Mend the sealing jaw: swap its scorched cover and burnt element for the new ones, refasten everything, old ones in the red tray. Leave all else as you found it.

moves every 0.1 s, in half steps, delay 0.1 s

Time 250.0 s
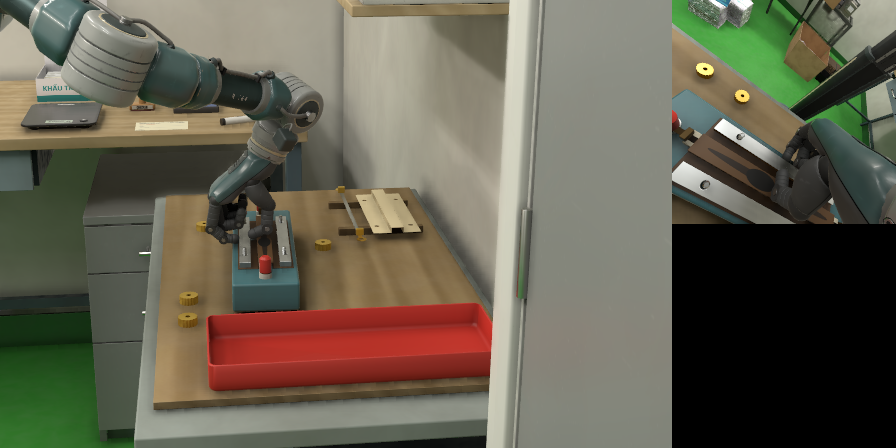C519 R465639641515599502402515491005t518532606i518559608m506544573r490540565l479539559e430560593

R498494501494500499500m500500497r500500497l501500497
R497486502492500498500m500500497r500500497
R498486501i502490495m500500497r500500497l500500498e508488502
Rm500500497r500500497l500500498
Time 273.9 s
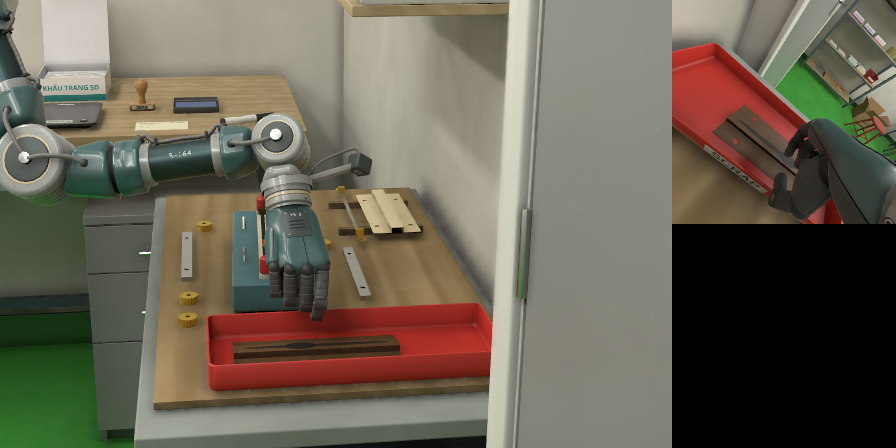C519 R492638579501600503526503403013t517527607i517567608m506544572r490540563l478539558e401598604

R475474605513468498500r500500502l500500501
R474476603515466497500e472514504
R474482606515466497500e473514506
R474486606514466496500e473514510
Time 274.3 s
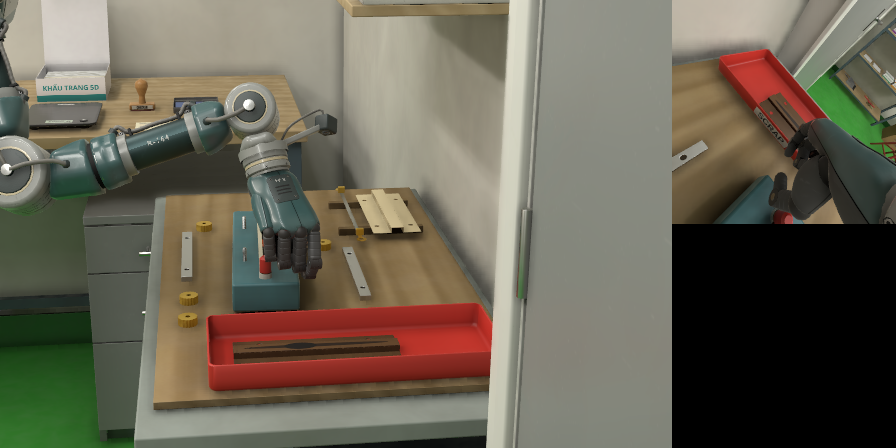C519 R487633602501599513548511413013t517528607i517567608m506543575r490540566l478539559e394603607

R475490607516466495500
R474492606514468493500
R474494606514468493500
R474496606516466492500
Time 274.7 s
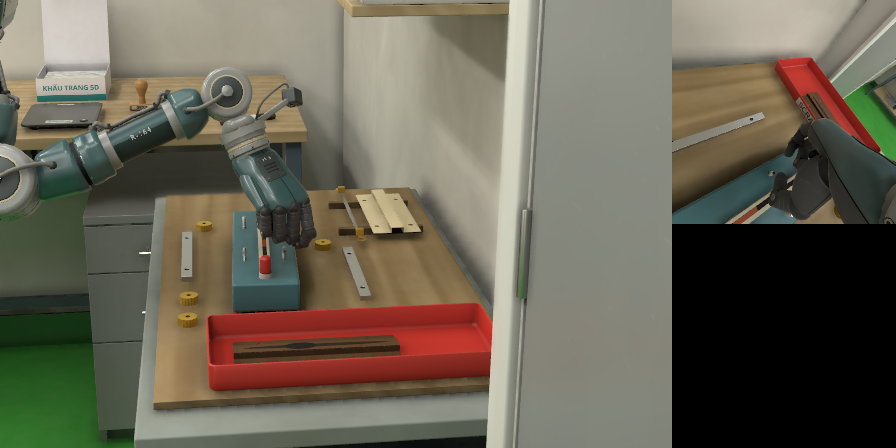C519 R482631624500597523568517429013t517528607i517567608m506543575r490540566l478539559e388606610

R474496606515466490500
R474494606515468490500e480510513
R475494607515468490500
R475494605514468488500
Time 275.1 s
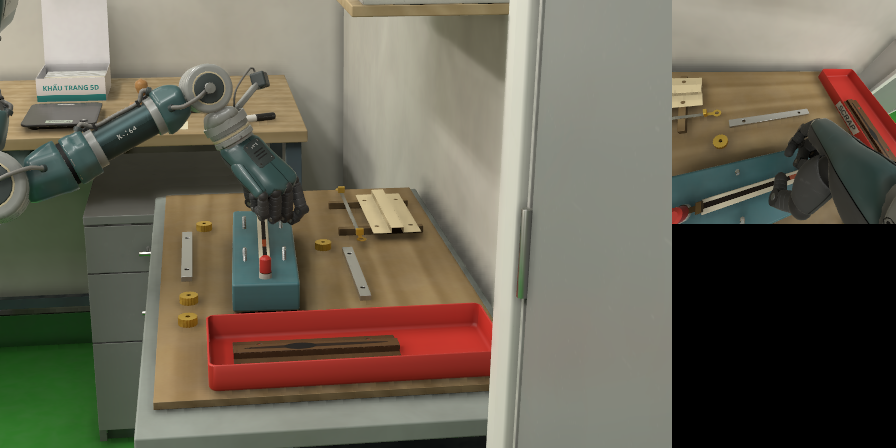C519 R476630647500594533584518449013t517528607i517567608m506543575r490540566l478539559e383609614

R474496603516470487500
R476496595514472488500
R479500581512476490500
R488514551507486493500
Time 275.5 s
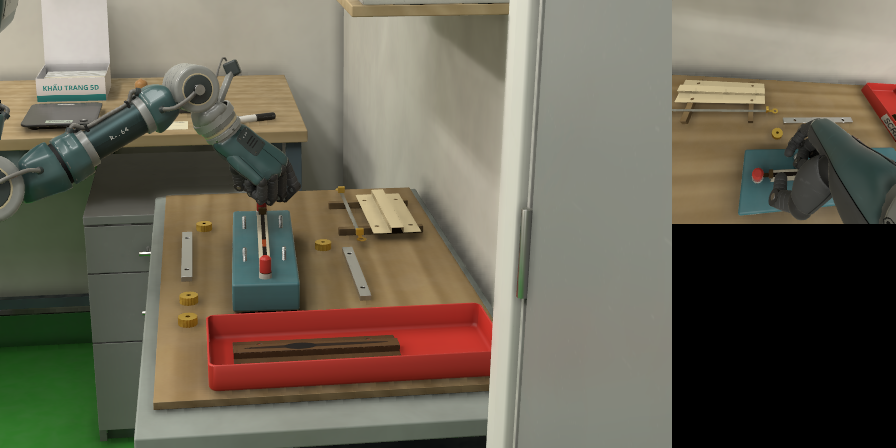C519 R471629669499591542594515471013t517528607i517567608m506543575r490540566l478539559e380611619

R494526523502494496500
R496522505
R497508502
hold
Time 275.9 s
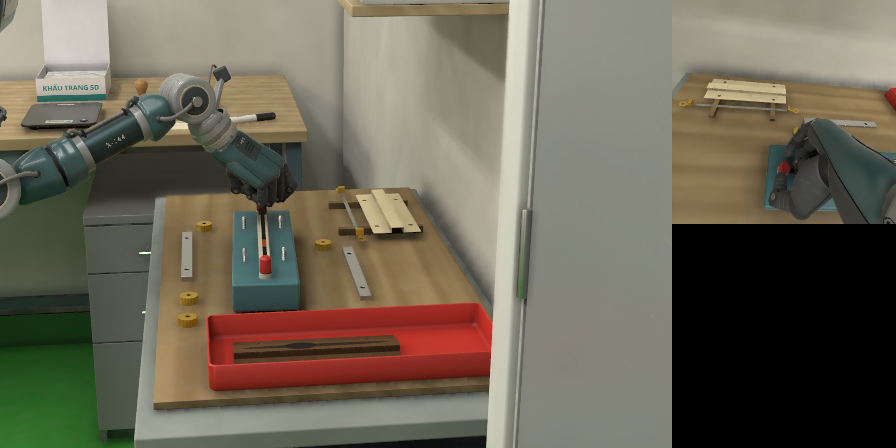C519 R470632676499589545597512478013t517528607i517567608m506543575r490540566l478539559e377612620

hold
R498508501
R498518501
R498524501
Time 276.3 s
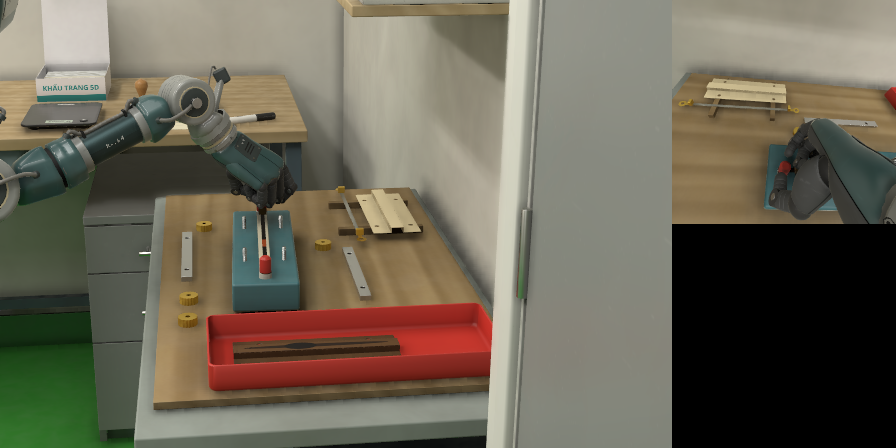C519 R470633676499589545597512478013t517528607i517567608m506543575r490540566l478539559e377612620

R498522501
hold
R497508502
Rt500503500i500497500
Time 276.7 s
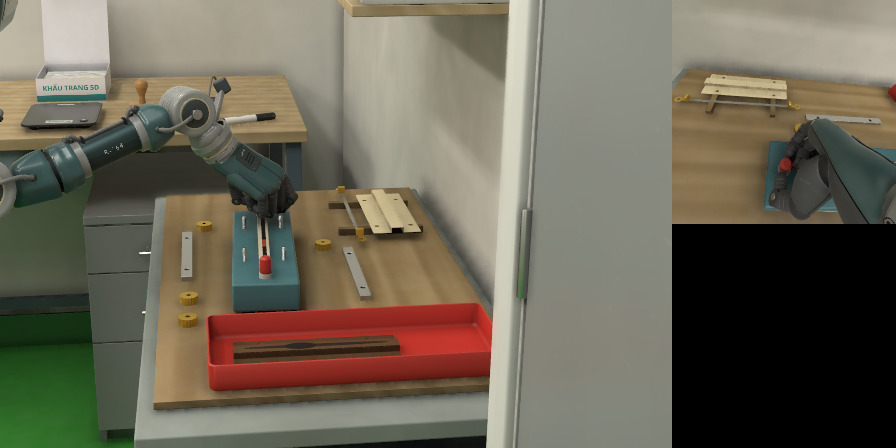C519 R470637676499589545597512478013t517528607i517567608m506543574r490540566l478539559e376612620

R496506501501500502500t500505500i501495500
Ri501495500
Ri501495500
Rt500497499i500495500
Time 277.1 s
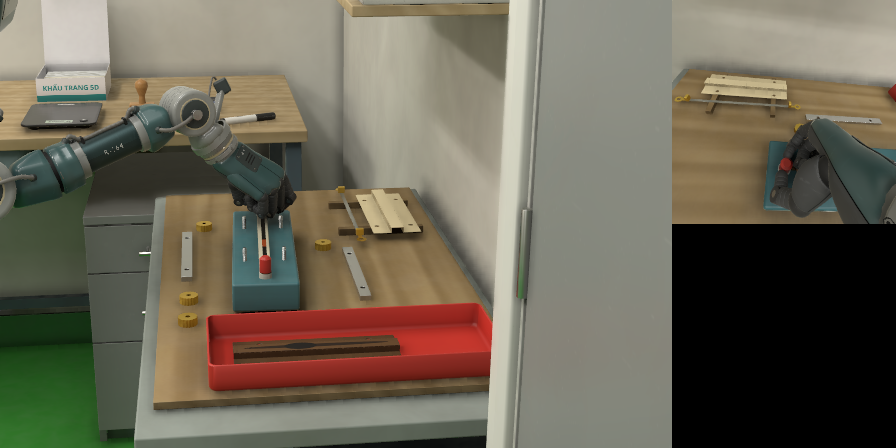C519 R470637676499589545597512478007t517531607i518562608m506543573r490540566l478539559e376612620

Rt500497499i500495500
Ri500497500
Rt501511496i502490494m500501500r500500499l501500499
Rt503523489i505481486m500500498r500500497l501500497
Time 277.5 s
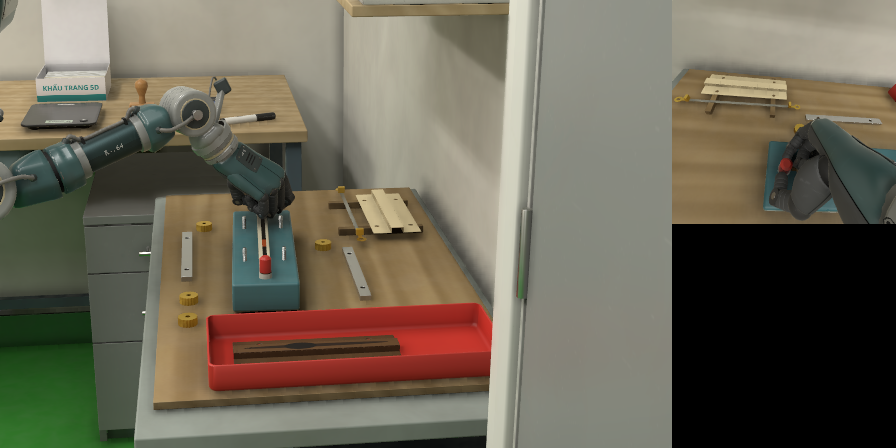C519 R470637676499589545597512478007t517529606i518559609m507543573r490540566l478539559e376612620

Rt504529482i507475478m500500497
R494504502503500501500m500500497r500500497
R494506502513500498500t504528481i507473478m500500497r500500497l501500498
R494506502524500496500m500500497l501501498
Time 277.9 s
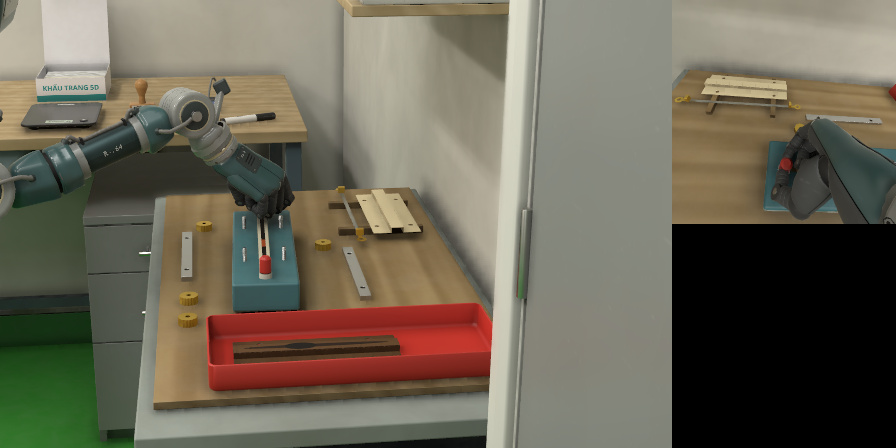C519 R470637676500588547597511478003t518533606i518559608m507543569r490540563l479539556e375612620

R496508501528500496500m500500497r500500497l500500498
R496508501531500496500m500500497r500500497l500500498
R496506501531500496500m500500497l500500498
R495506503529500497500t504527479i507472476r500501498l500501498
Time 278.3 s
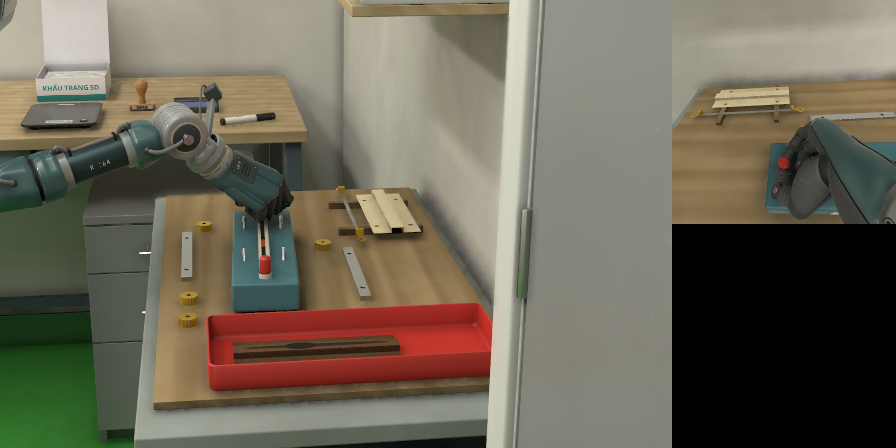C519 R470636676504578563598510481003t518534607i518559609m507544565r490540559l479539553e370611617

R497510502522502500500
hold
Rt502526480m500501499r499501499l499501500
hold
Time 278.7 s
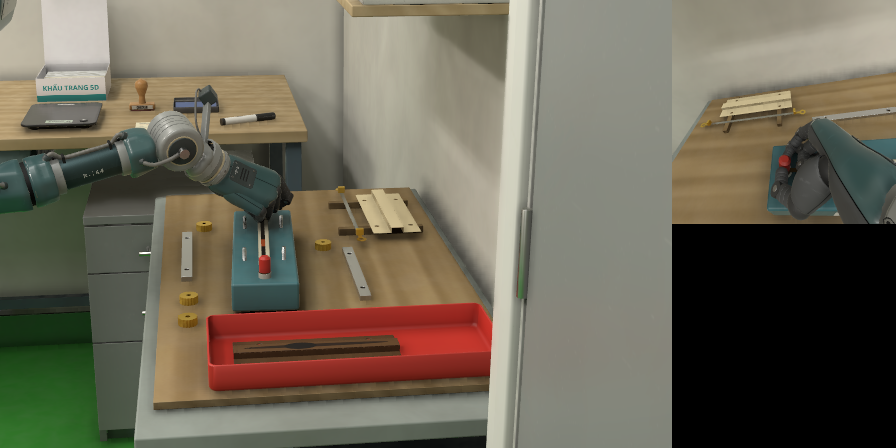C519 R470635676506572570598510482002t519535606i518560609m507544563r491541557l480540551e368611615

R495514503t502524482i507473478r499501499l499501500
R495504503t501520486i505476482r500501499l499501500
R495492503t500516489i504479485m500501499
R497480502t500512492i504483489r500501499l500501500
R497472502t499508495i502487492
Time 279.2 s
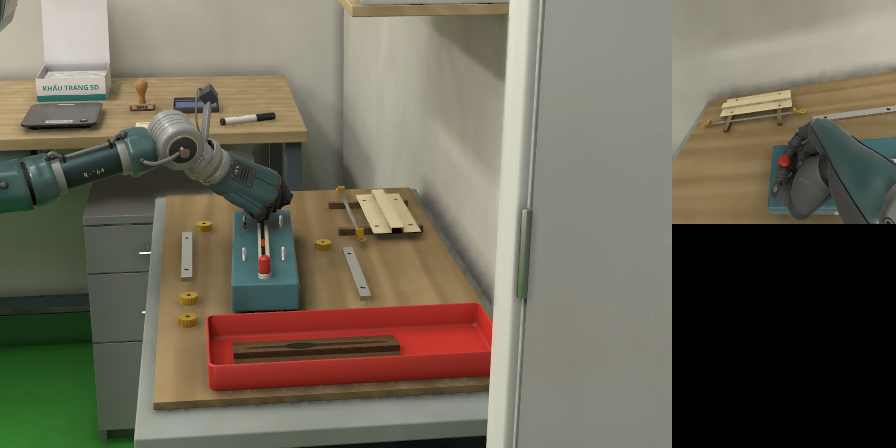C519 R470634676505571570598511481003t518534606i519559609m507545562r490542556l478542550e368611615

R497480502t499503498i501491495m500500499r499501499l500501499
Rt499500499i501494497m500499500
Ri501495497m500499502r500501501l500499501
Rm500499503r500500502l501498502
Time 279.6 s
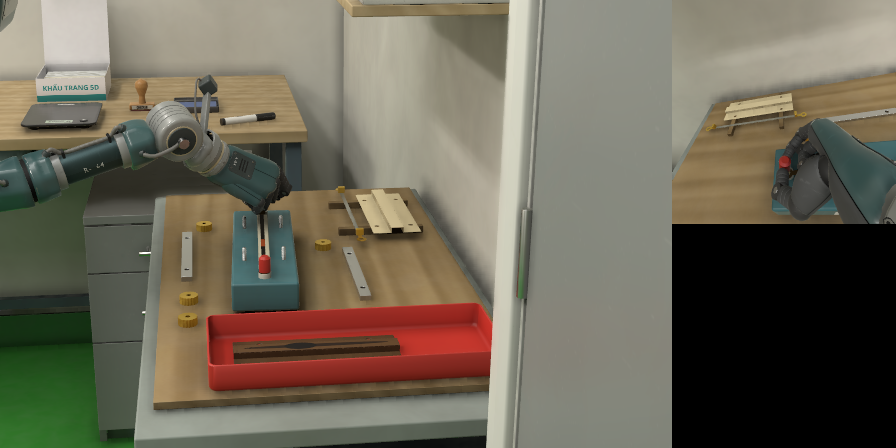C519 R470631676505570571598512481004t518533606i518559609m507546561r490543555l478543550e368611615

R498498504499498498500t499500499m500499503r500499502l501498503
R498492508494488494500m500500503r500499502
R498488518486474490500m500500502r500499502l501500502
R498494530475456483500t500501500m500500502
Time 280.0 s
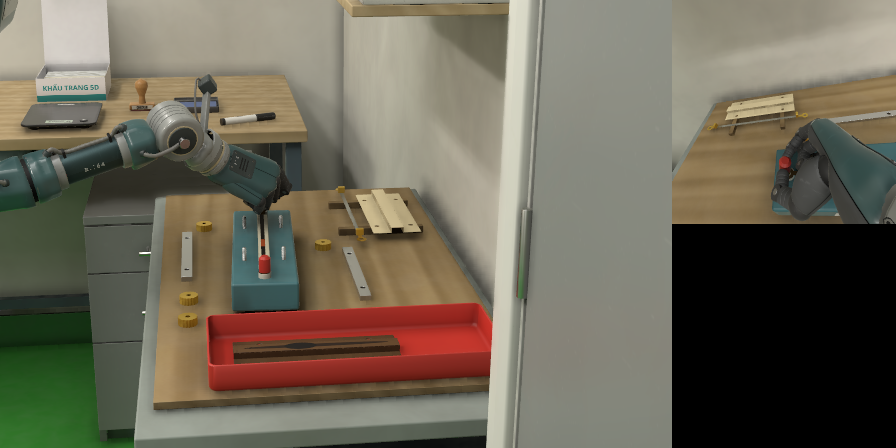C519 R470630677504571570598510485004t517532606i518558608m507544565r490542558l478541552e369610614

R497504540470438479500l500500501
R497512543468428480500r500500501
R497516543470424484500
R496524545475420490500t500502499i501495497r500500499
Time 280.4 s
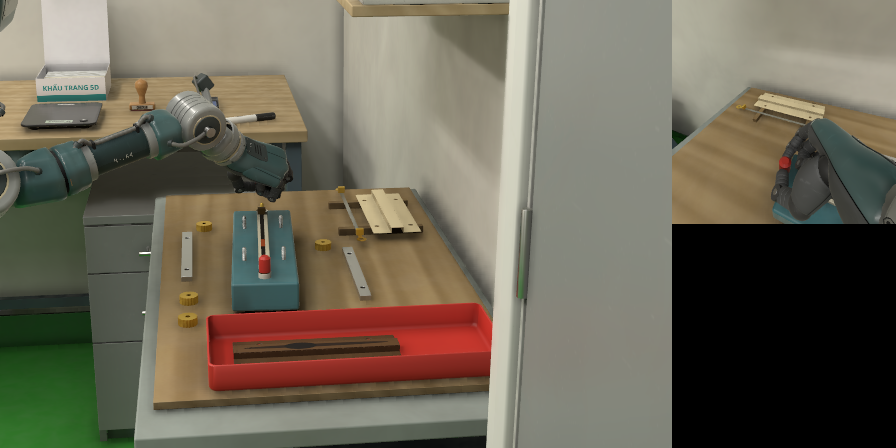C519 R469631683489584553597498525004t517532606i518558608m507544567r490542559l478541554e384605605

R496530545481418496500i501494497m500500499l501500499
R496536545484416501500t500503498m500500498r500501498
R496538545487416506500i501493496m500500497r500501498l500501498
R496538545492420513500t500503498m500501498r500501498
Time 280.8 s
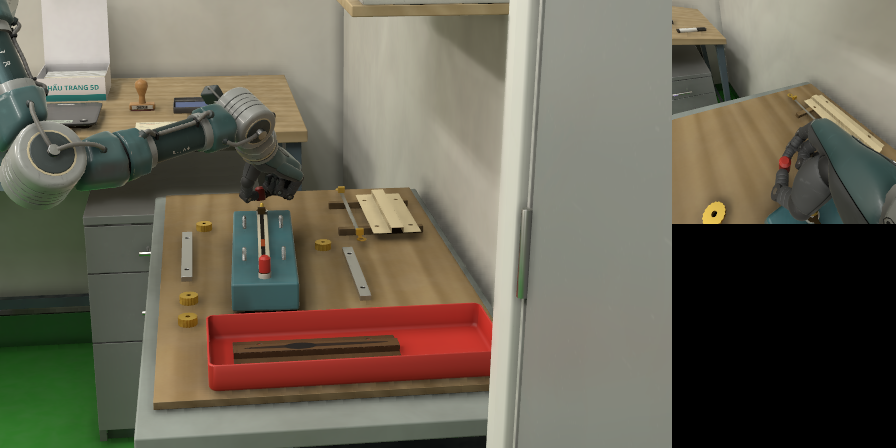C519 R468638691469591526566502575004t517533606i518559608m507544566r490542558l479541553e406598608

R497538543495426515500m500501498
R496534534497442514500l500500499
R495528522499462510500
R497526509501480504500
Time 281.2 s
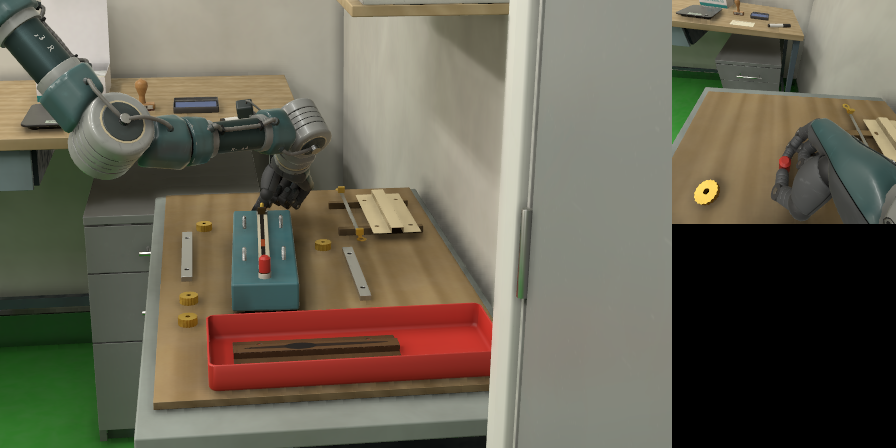C519 R467647699453588501519510598004t518533606i518559608m507545563r490543557l478542551e423592626

R497524502
R497516499500500500500t499502499i501495498
Rt499501499i500497499m500500501
Rt499500500i500499500m500500501
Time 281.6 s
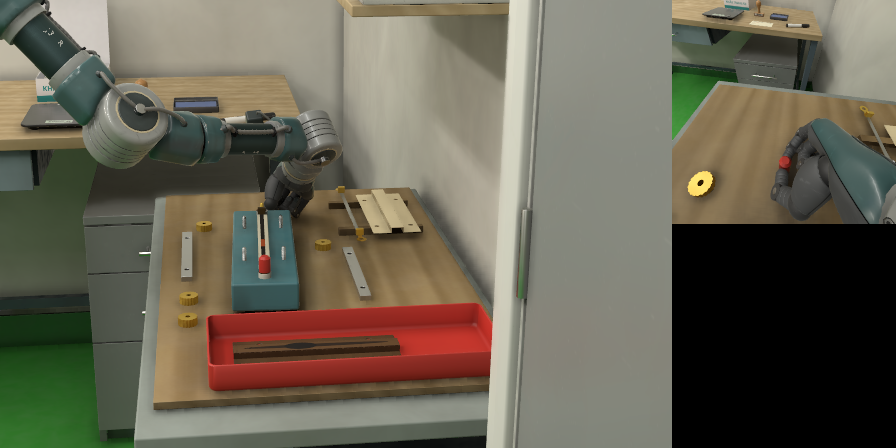C519 R467650700451587497510509599004t518533606i518558608m507545563r490543556l478542551e426591632

Ri500501501m500500499
Rt500499500i500502501m500500499
Rt500498500i500503501
Rt500497500i499504501
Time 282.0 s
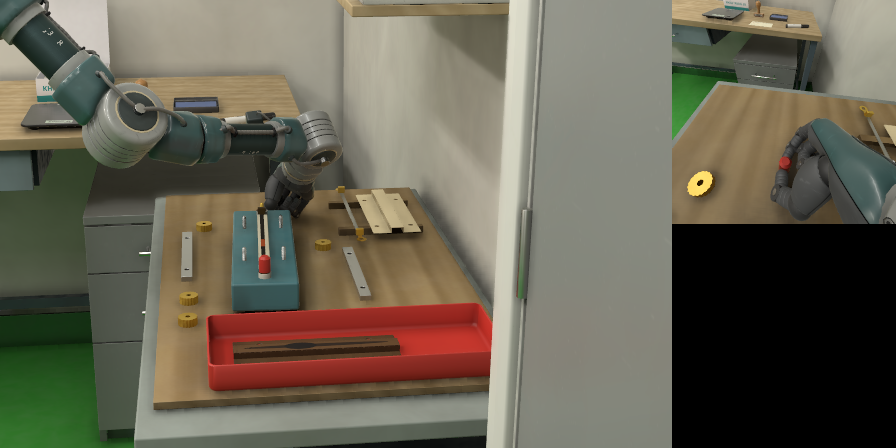C519 R467650700451587497510509599005t518532607i519559608m507545563r490543556l478542551e426591632

R497506502t499494500i498509501m500499502r500499501l500499501
Rt500493501i498511501m500499506r500498504
Rt500497500i498512502r500499504l501498505
Rt500501500i498511503m500500506r500499503l501499504
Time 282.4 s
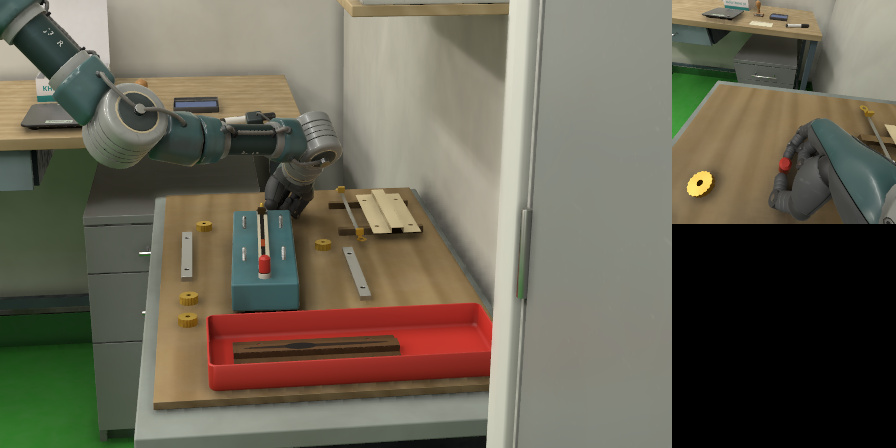C519 R467651700451587497510509599013t517526607i518562606m507544565r490542558l478541552e426591632

Ri498509503m500500506r500499506l501498504
Ri498508503l501500504
Ri498507504m500500503
Rl500500502
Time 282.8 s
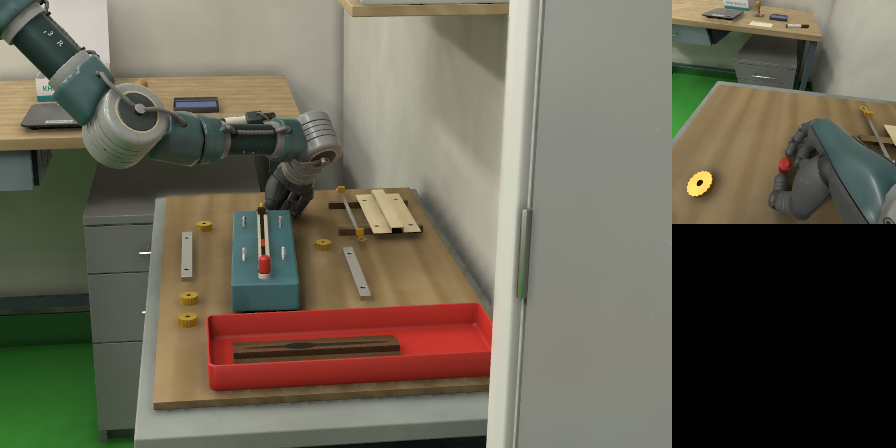C519 R467651700451587497510509599015t517526607i517567606m507544573r490540564l479539557e426591632

Rl500500501
R496502501i498506504
R496484501
R498462497497498499500i499502502
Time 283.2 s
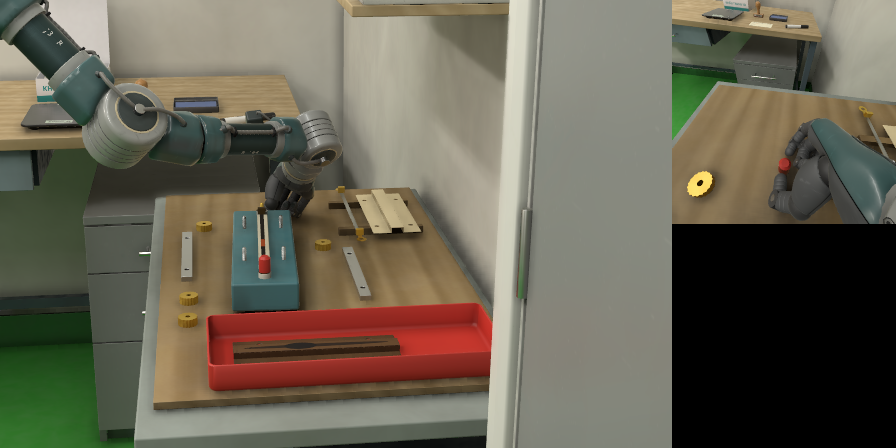C519 R467650700451587497511509599015t517526607i517569608m507544574r490540566l479539559e426591632

R500440478501490497500t500502499i501496498
R502428456503480493500t500505498i501492496m500500497r500501498l500500498
R503432431504470492500t500500499i500498499m500500501r500500501l500500501
R505444416505462490500t500501500i500498499m500499500r500500499l501500500
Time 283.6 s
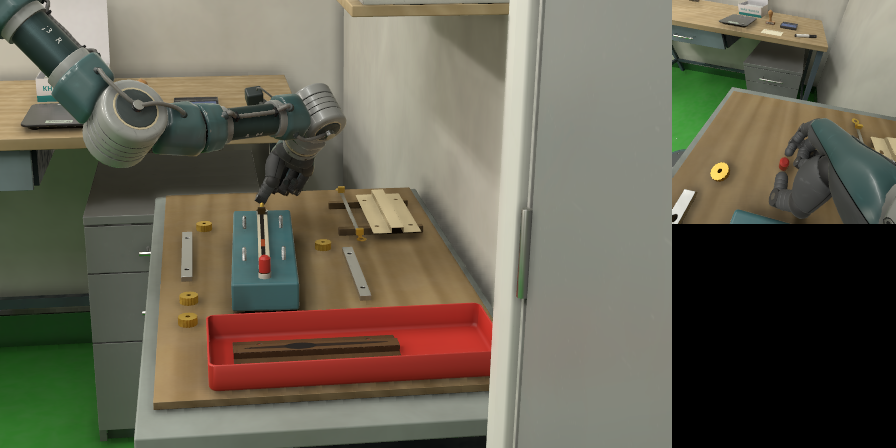C519 R468638693454589493500508600011t517529605i517567607m507544572r490541565l479539558e427589626

R507464405505458490500t500503500i500497499m500500497r500500497l500501498
R508480399505454490500t501504499i501496498m500500497r500500497l501500497
R506492396503452493500t500498501i500501501m500500502r500500502l500500501
R506494396501450494500t500496501r500500502
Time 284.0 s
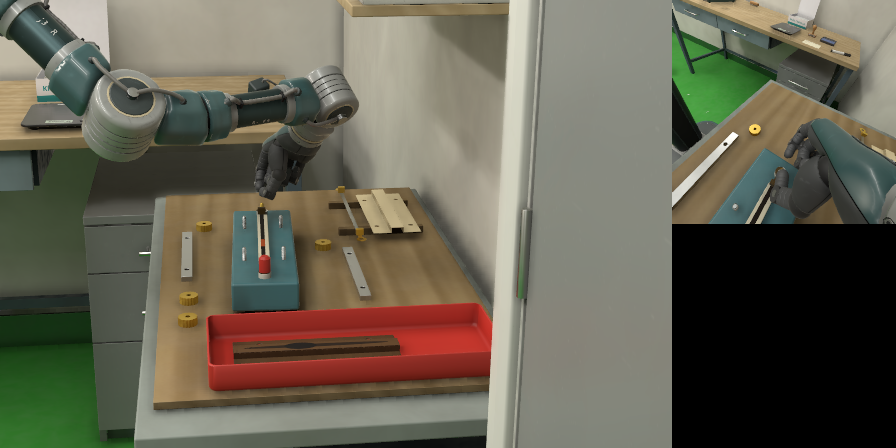C519 R470631672465592484470505595007t518532605i518564606m507544571r490540563l479539557e428584616

R507494397500450493500r500500502e515460464
R505496399498450494500r500500501e519446456
R506494396497452495500e518442457
R506494396495452496500e516444463
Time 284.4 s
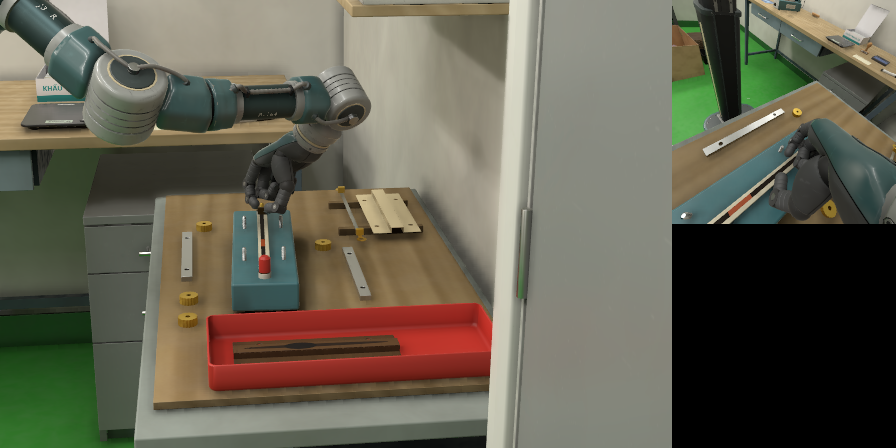C519 R472631649477594473438507578013t517528606i518567608m507543574r490540566l479539559e431576608

R506494396494450499500e514442467
R506496396491450501500e513446472
R506494396489452502500e508454476
R505494399489454502500e506454477
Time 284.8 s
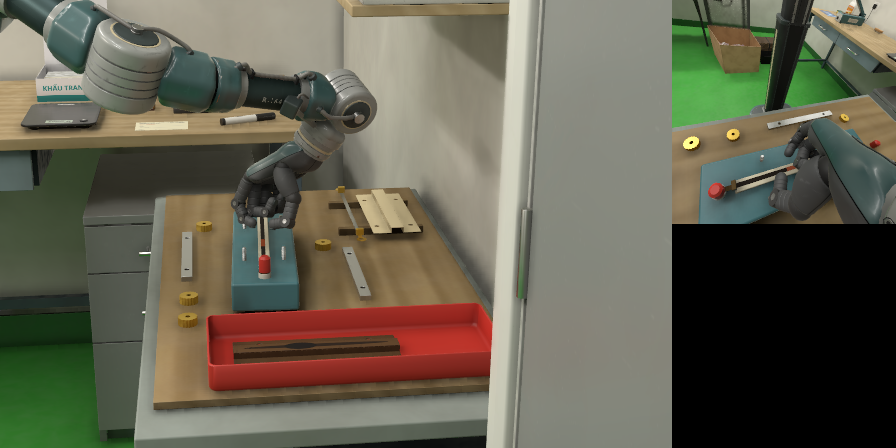C519 R474630626489592463415510551013t517528606i518567608m507543574r490540566l479539559e433564600

R504496411489458502500e501464480
R504500426491466501500e497482485
R500514457494478502500e499498498
R499526484
